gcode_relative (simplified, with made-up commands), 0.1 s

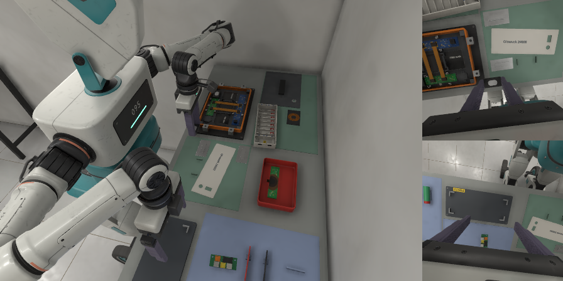R 343 -262 906, 0 0 -100, -3 100 0, 128. L 266 125 867, 0 -1 -100, 4 -100 1, 49. Base. Camera 545 -468 1519, -23 62 -75, 96 28 -6

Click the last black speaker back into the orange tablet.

T2 G91 G1 X2.8 Y19.3 Z0.3 A0.0 B0.0 C0.0 S38.7
